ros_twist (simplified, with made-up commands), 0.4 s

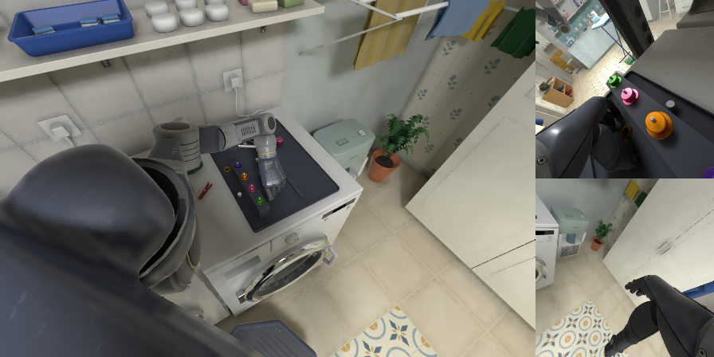R 344 -342 255, 0 0 -100, 100 0 0, 96, tips 15 -12 123, 21 106 124, 4 106 125, -13 107 122, -28 104 102. L 452 342 1, 0 0 -100, 58 81 0, 21, tips 17 -22 106, 17 -72 107, 6 -44 74, -10 -40 66, -21 -39 59. Base. Head 39 52. Camera 92 48 675, 48 39 -79, 63 -78 0

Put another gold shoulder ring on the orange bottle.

right_twist: {linear: {x: 0.000, y: 0.000, z: 0.000}, angular: {x: 0.00, y: 0.00, z: 0.00}}
right_gripper: {position: 0.096}
right_thumb: {thumb_x: 0.000, thumb_y: 0.000, thumb_z: 0.000}
right_index: {index_x: 0.000, index_y: 0.000, index_z: 0.000}
right_middle: {middle_x: 0.000, middle_y: 0.000, middle_z: 0.000}
right_ring: {ring_x: 0.000, ring_y: 0.000, ring_z: 0.000}
right_little: {little_x: 0.000, little_y: 0.000, little_z: 0.000}
left_twist: {linear: {x: 0.000, y: 0.001, z: -0.004}, angular: {x: 0.00, y: 0.00, z: 0.00}}
left_gripper: {position: 0.015}
left_thumb: {thumb_x: 0.000, thumb_y: -0.011, thumb_z: 0.000}
left_index: {index_x: 0.001, index_y: 0.010, index_z: 0.002}
left_middle: {middle_x: 0.000, middle_y: 0.000, middle_z: 0.000}
left_ring: {ring_x: 0.000, ring_y: 0.000, ring_z: 0.000}
left_little: {little_x: 0.000, little_y: 0.000, little_z: 0.000}
cmd_vel: {linear: {x: 0.000, y: 0.000}, angular: {z: 0.000}}
head: {pan: 0.00, tilt: 0.00}
